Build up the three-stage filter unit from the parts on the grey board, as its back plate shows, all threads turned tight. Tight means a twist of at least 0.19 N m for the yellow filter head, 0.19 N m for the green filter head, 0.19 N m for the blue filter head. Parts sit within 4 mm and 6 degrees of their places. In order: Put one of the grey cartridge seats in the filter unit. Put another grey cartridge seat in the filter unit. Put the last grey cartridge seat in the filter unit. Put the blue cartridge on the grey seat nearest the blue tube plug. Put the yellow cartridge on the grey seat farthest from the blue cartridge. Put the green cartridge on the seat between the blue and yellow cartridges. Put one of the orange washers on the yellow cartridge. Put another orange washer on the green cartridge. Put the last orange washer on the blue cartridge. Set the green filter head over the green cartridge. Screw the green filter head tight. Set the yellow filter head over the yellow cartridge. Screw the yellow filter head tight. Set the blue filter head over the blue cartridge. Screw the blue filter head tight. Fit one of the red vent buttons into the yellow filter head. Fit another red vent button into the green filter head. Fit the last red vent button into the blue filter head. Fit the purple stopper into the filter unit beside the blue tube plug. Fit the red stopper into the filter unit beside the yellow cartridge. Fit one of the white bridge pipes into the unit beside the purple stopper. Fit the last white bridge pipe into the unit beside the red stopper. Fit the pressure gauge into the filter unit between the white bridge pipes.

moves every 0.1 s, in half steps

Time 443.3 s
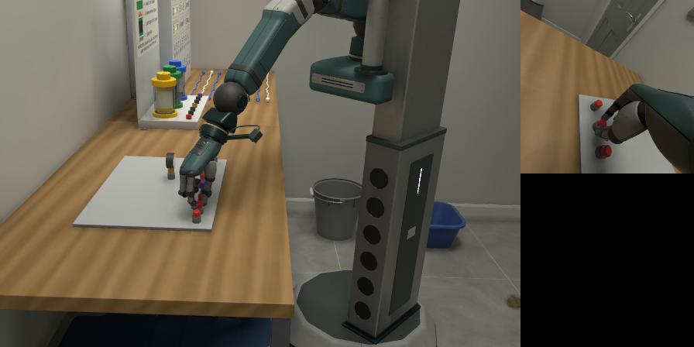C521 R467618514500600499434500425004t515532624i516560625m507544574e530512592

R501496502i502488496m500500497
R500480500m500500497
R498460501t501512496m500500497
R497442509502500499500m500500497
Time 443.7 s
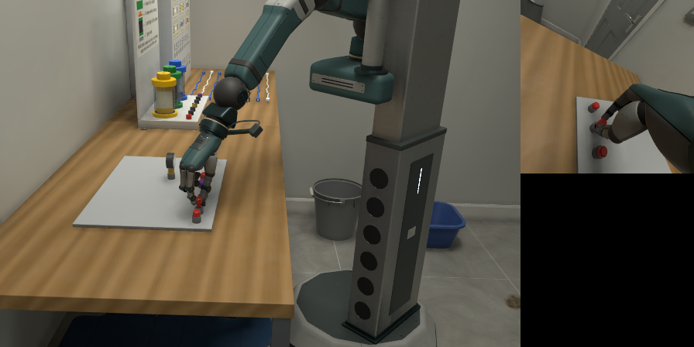C521 R467614514500600499434499425002t515535624i516560625m507544570e530509593

R495434525502502499500i502487496m500500497
R488452557500508500500
R478472585500512500500m500500497
R471480607502516499500
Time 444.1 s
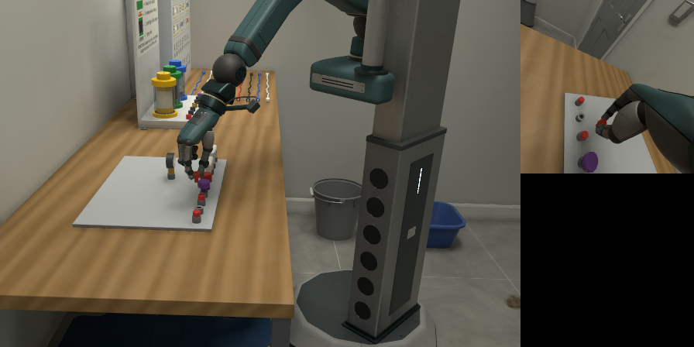C521 R464603526500600500430500428002t515534624i516560625m507544567e530496599

R468478616502518499500m500500497
R469476621500518500500
R469476621500518500500
R467476622502520499500m500501498
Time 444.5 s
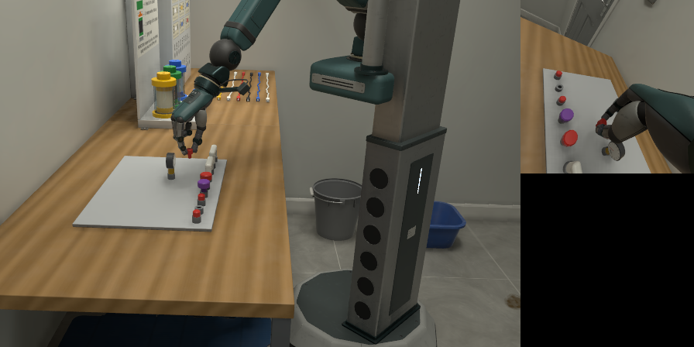C521 R458598551500600499421499439002t515534624i516560625m507544564e529485611

R466476620502520499500
R466474623502522499500
R466474623500522500500
R466474623500522500500
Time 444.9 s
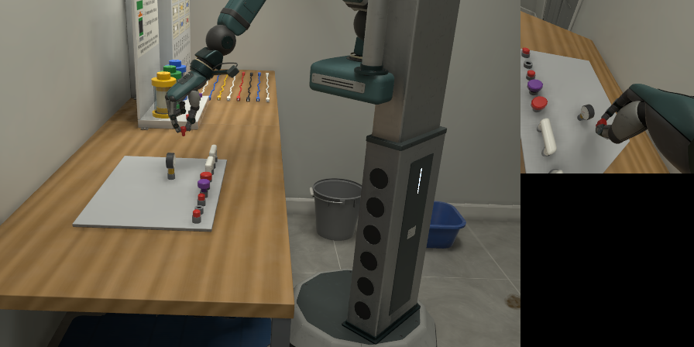C521 R451593577500600499412500452003t515534624i516560625m507545562e528477624

R466476623502522499500
R466476623502522499500
R466476623500524500500
R468474624500524500500
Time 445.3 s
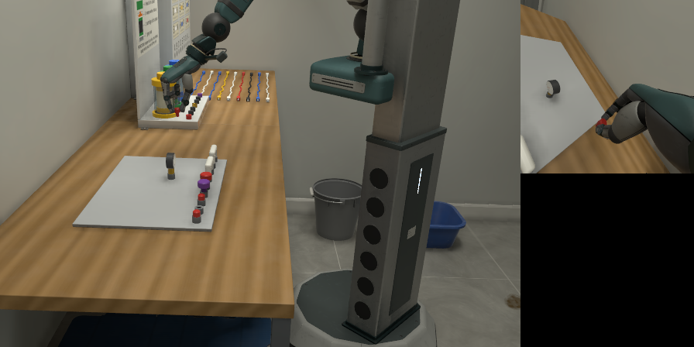C521 R444587603500600499405500469003t515534624i516560625m507545562e529472636

R468474624502522499500
R467474625502522499500
R467476625501524502500
R468476624501524502500
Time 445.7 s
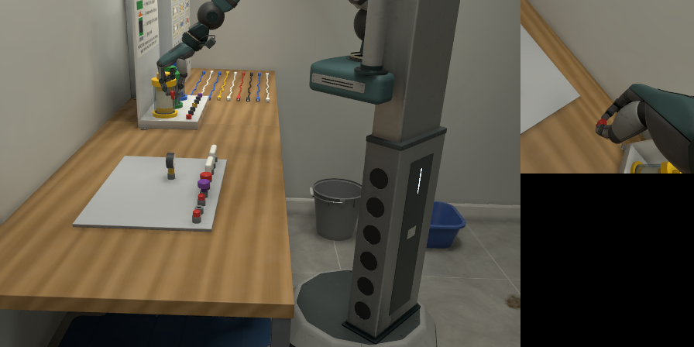C521 R437582629500600500401500486003t515534624i516560625m507545562e529469646

R469474625500524500500
R468474626500522500500
R467476625500522500500
R468476624500522500500
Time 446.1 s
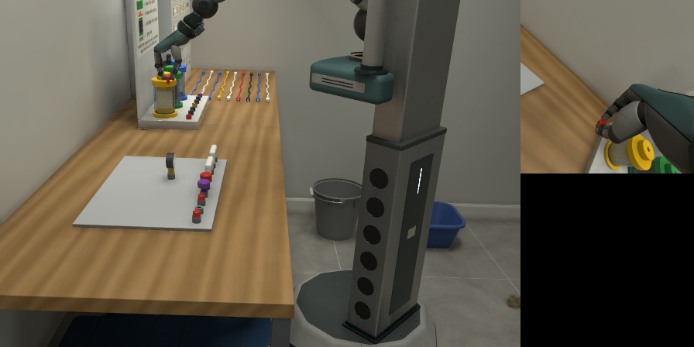C521 R430577655500600500400500504003t515534624i516560625m507545562e528469656

R471476624500520500500
R472478619501518502500
R474482610501518502500
R478490595500514500500
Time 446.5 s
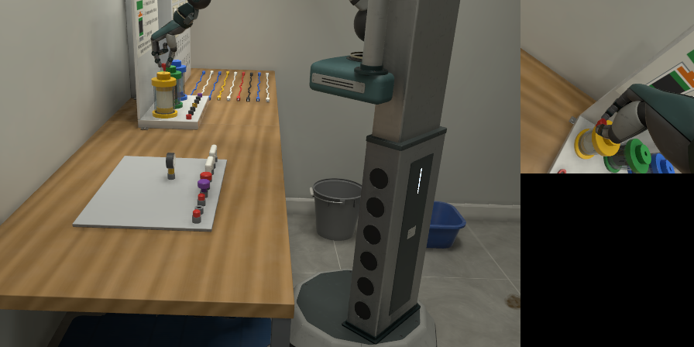C521 R424572680500600500402500519003t515534624i516560625m507545562e526472665

R483498577500512500500
R489508551
R494514531501504502500
R497510514
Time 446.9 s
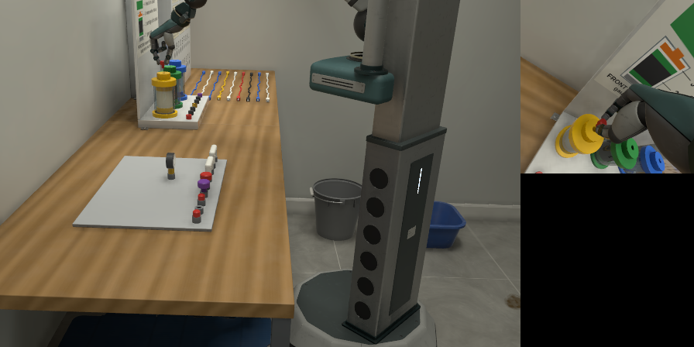C521 R421573692500600500403500525003t515534624i516560625m507545562e524476670

R501504504
hold
Rt500511497i502486495
hold
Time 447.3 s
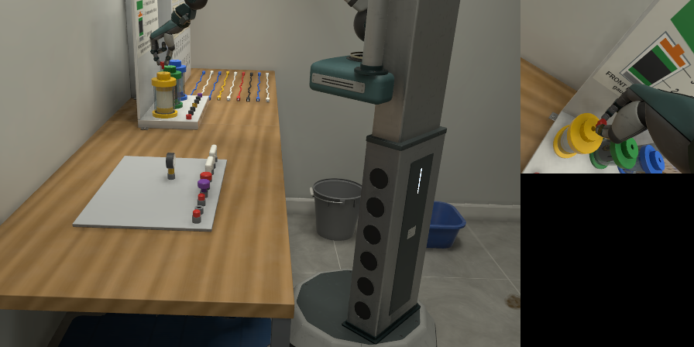C521 R421574693500600500403500525003t515534624i516559625m507545562e523476670

hold
hold
R502500499
hold
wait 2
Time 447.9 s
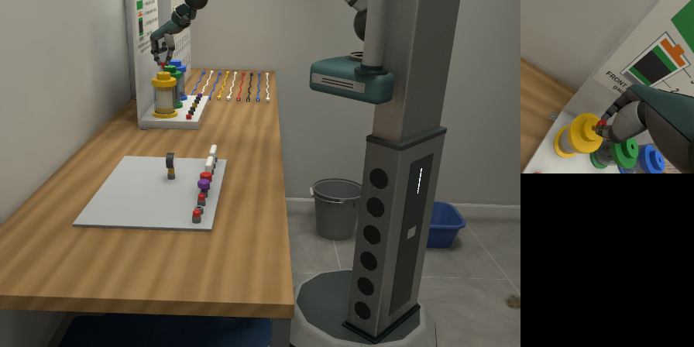C521 R421574693500600500403500525003t515533624i516559625m507545562e524476670

R500512500
R501522502499502503500
R501524502
R502518499
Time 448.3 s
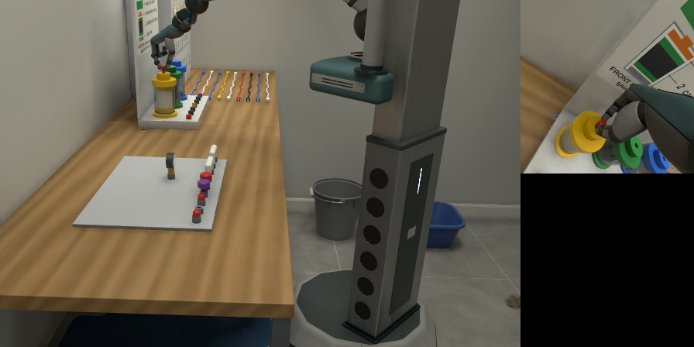C521 R421577693499600500403499526003t515533624i516559625m507545562e522477670

R502510499
Rt502513496i502488495
hold
hold
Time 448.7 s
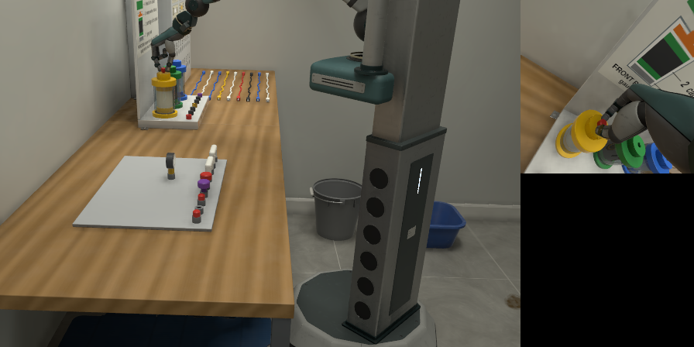C521 R421579693498600500403498526003t515533624i516559625m507545562e522478670

R500500500t501510497i501491497
Rt500503499i500497499
Rt500499500i500501500
Rt500497500i500503500
R498492501t500497500i500503500
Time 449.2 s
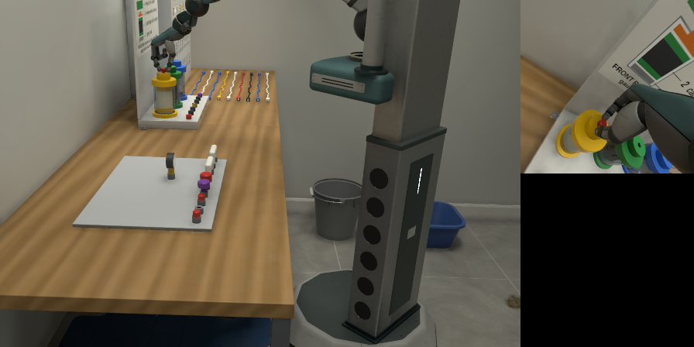C521 R421579692498600500403499526007t515531624i516561625m507545562e522478670

R498486501501500497500t501503499i500499500m499499512
R499484503501498497500t501509498i501494499m499499510
R497486502t501514497i501489497m500500505
R498492501t500502501i500498501m500500504
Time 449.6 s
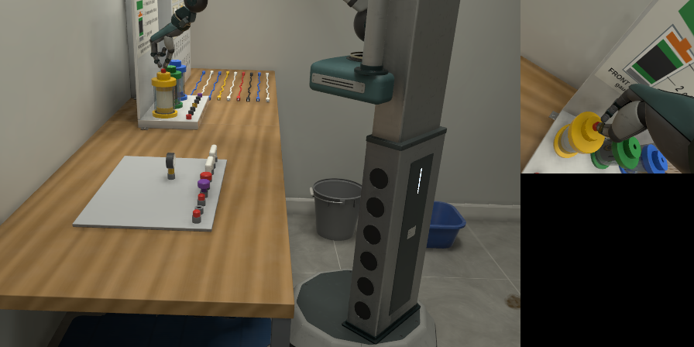C521 R421576693500600500403500525000t516540622i517554623m506544571e523477670

Rt499499502i499501502m500500503
Rt500499502i500501502
Rt500503500i501496500
Rt500505500i501494500
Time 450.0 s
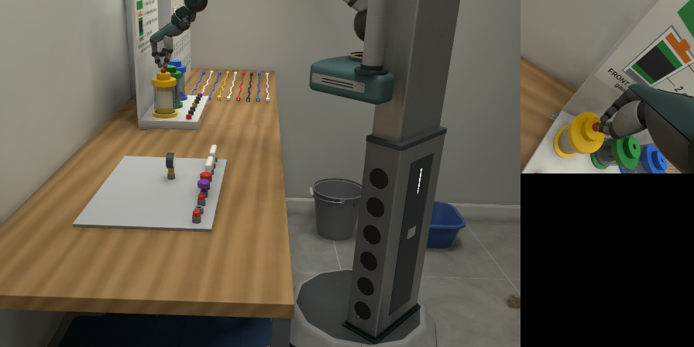C521 R421575693500600500403500525000t515539624i517555626m506544574e523477670

R500502500t500502500
R500510500t501506498i501494498m500500499
R500516500t501513496i502488495m500500497
R500518500t501512496
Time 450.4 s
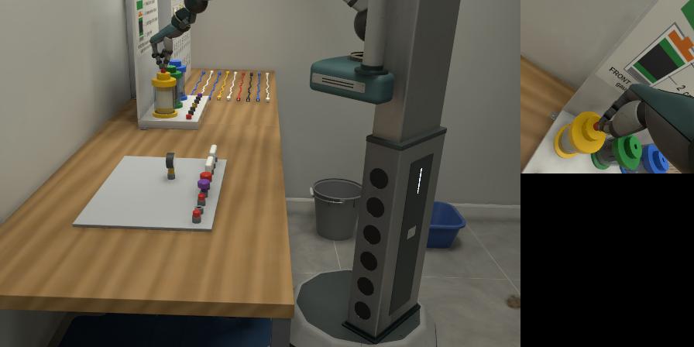C521 R421577693499600500403499525000t515541624i517551625m506544572e522477670

R500526500t501509498i501494498m500500497
R500532500m500500497
R498536501m500500497
R498538501
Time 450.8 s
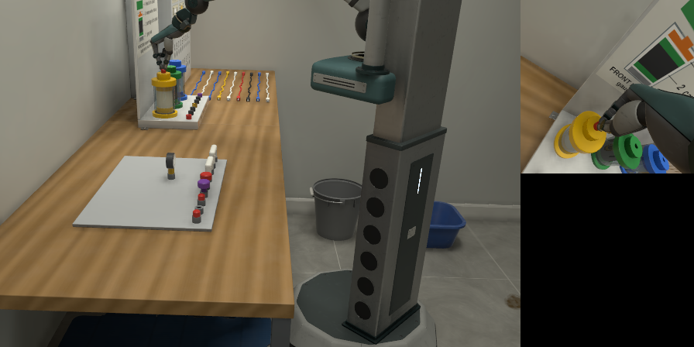C521 R421577693499600500403499525000t515541625i517551625m506544569e522478670

hold
hold
R498518501
R498498501
R499472496
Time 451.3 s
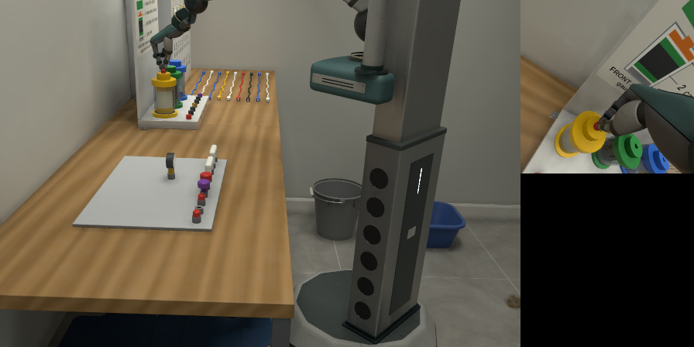C521 R421577693500600500403500525000t515541625i517552625m506544568e522477670

R504452485500498500500
R512466458500494500500t501509497i501492497m500500499
R517500430500488500500t501510497i501491497
R522520405500484500500t501511496i501489496m500500498
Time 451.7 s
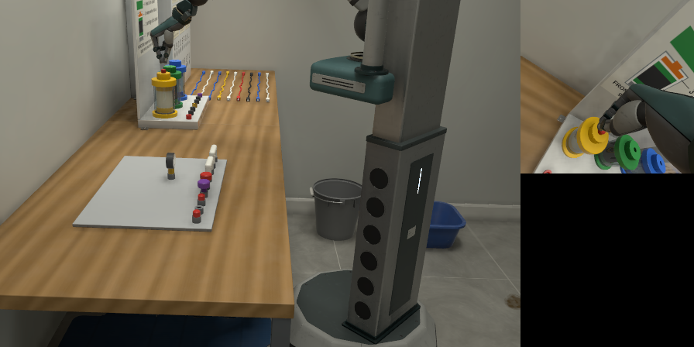C521 R423571684500600500402500520000t515542625i517552626m506544568e526473666

R527524387500482500500
R531524379500480500500t501504498i501495498m500500501
R530526378500478500500t501492500i499507500m500500505
R529528376499478498500t501483500i499517500m500500507
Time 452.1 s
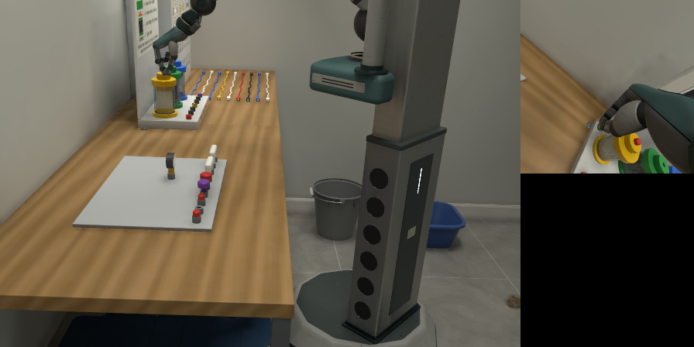C521 R429576659499600500400499505000t515541624i517553625m506544568e528470657

R527526377499478498500m500500506
R530524378500478500500m500500502
R530524378500478500500i499504500m500500501
R529526376499478498500
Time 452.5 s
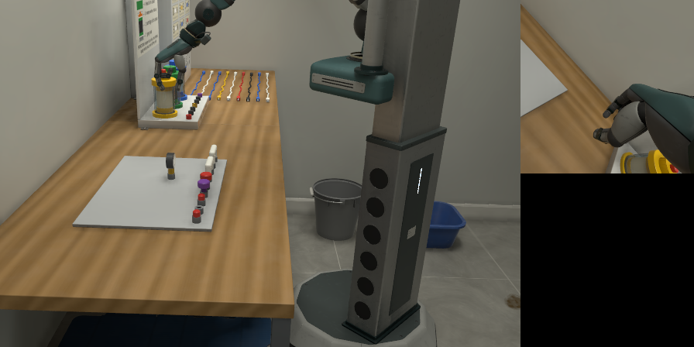C521 R436582633500600500401500488015t515526624i515569626m506544574e528470648

R529526376500476500500
R531526375500476500500
R532526376498478501500
R532524376498478501500
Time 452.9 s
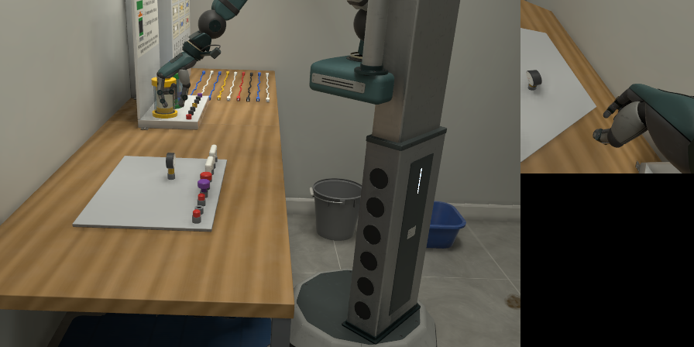C521 R442588607500600500404500471016t515525624i515569626m506544574e528472637

R532526376499476498500
R529524376500478500500
R532526376500478500500
R532524376500478500500
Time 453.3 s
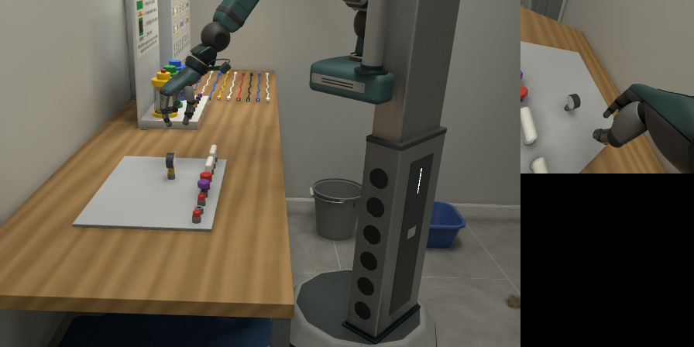C521 R448594581500600500411501454016t515525624i515569626m506544574e527478625

R532524376498478501500
R532524376498480501500
R531526379498480501500
R531526379500480500500
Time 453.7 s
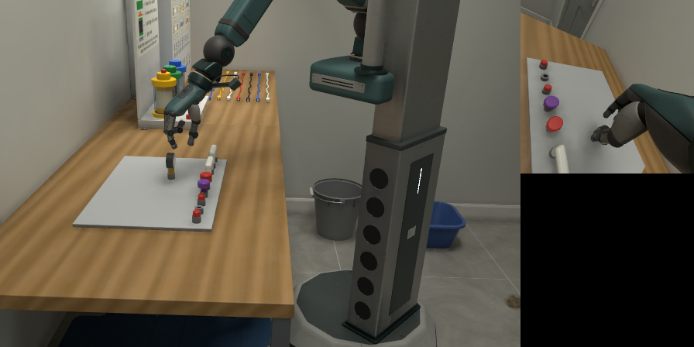C521 R454599555500600500420500441016t515525624i515569626m506544574e527486613

R533524378500482500500
R533524378498482501500
R532524381498484501500
R530524385498484501500
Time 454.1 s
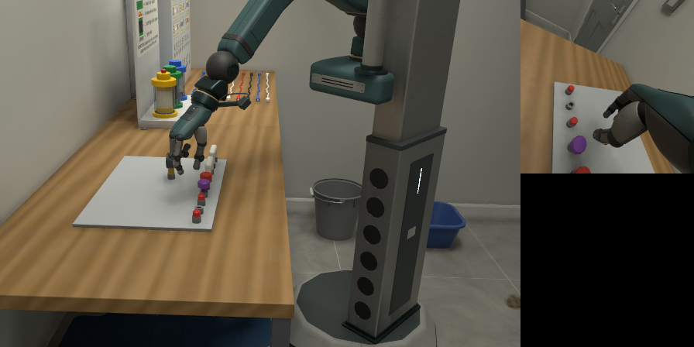C521 R461605528501600501429501430016t515525624i515569626m506544574e529498600

R527522394498486501500
R524520411498488501500
R519516429498492501500
R512514450498494501500
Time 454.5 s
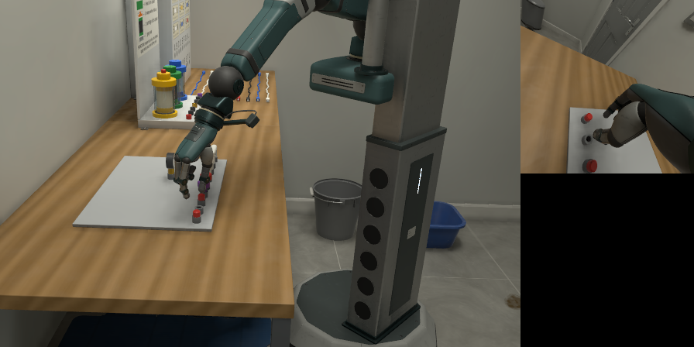C521 R466609508500600500436500424016t515525624i515569626m506544574e531512591

R509512467
hold
R502502496500500500500
hold
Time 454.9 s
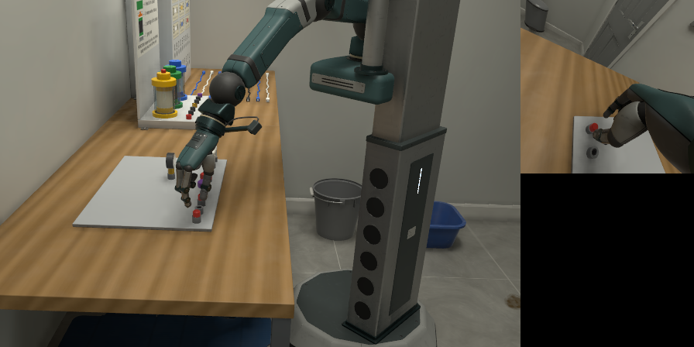C521 R467611504500600500437500422016t515525624i515569626m506544574e531516589

hold
R500510500
R500520500
R500524500
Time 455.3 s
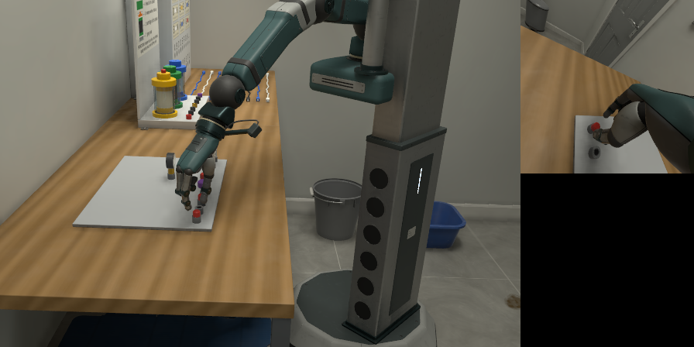C521 R467613504500600500437500422016t515525624i515569626m506544574e531518589

R501524502t500506500i500495500
R501520502
R500514500t500506500i500494500
R500508500t500505500i501494500
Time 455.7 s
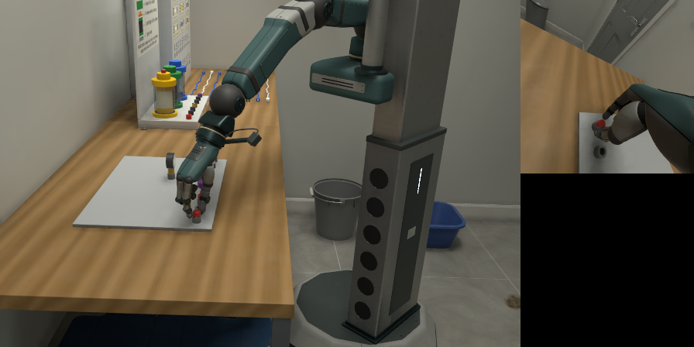C521 R467617504500600500437500422008t515531625i515564626m506544574e531522589

Rt500505500i501494500
Rt499500500i501494500
Rt500502499i500497499
Rt501507498i501493498m500500499
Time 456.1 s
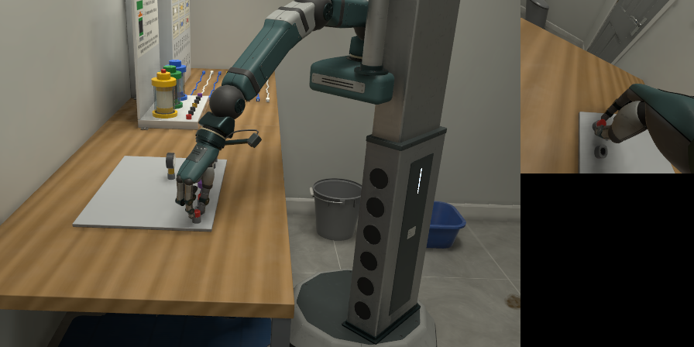C521 R467618504500600500437500422005t515531625i516560626m506544574e531522589

Rt501513496i501490496m500500497
Rt501515495i502487495
Rm500500497
R500496500i502487495m500500497
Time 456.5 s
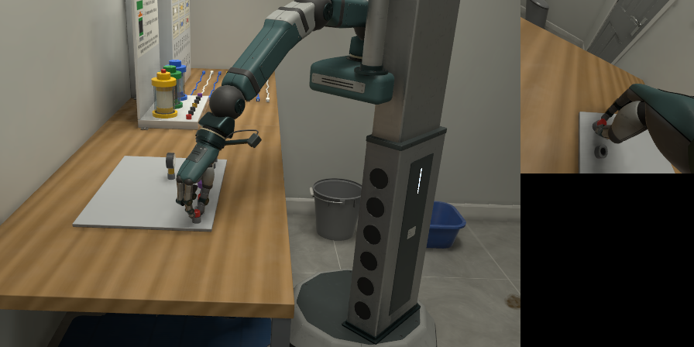C521 R467618504500600500437500422002t515534624i516559625m506544571e531522589

R500478500t501513496m500500497
R499458503m500500497
R497440517
R493434536500504500500m500500497
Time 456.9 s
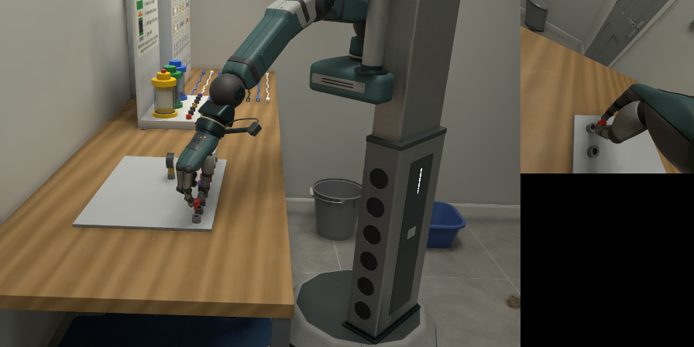C521 R467610505500600500437500423003t515534624i516559625m506544568e531514590

R487446570500508500500
R480464601500512500500
R475474619500516500500m500500497
R473476623502518499500
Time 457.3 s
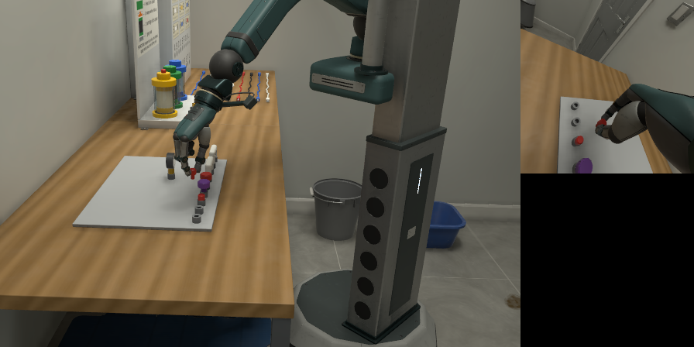C521 R463601525499600499430499429003t515534624i516559625m507544565e530496600

R472476626502518499500
R473476627502518499500
R472476629502520499500
R470474630502520499500
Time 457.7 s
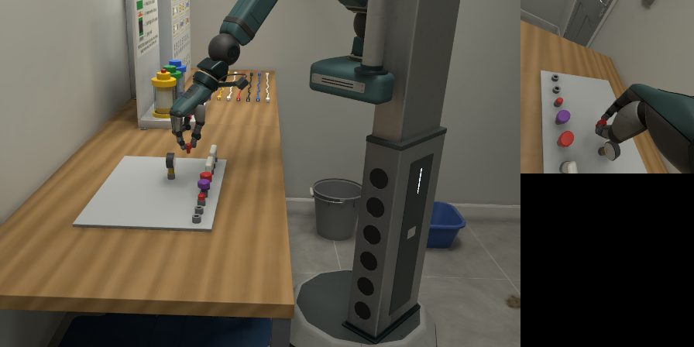C521 R457595552500600499421500439003t515534624i516559625m507544563e530483612

R470474630502520499500
R470476630500522500500
R470476630500524500500
R470476630502524499500
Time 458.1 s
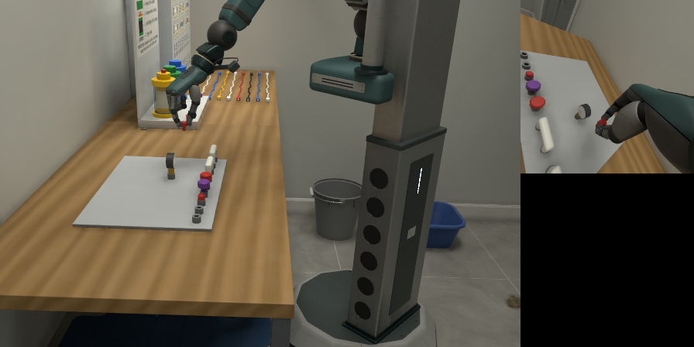C521 R452590579500600499411499453003t515534624i516559625m507544563e530474626

R470474630502524499500
R471474631502524499500
R471476631501524502500
R471476631501524502500
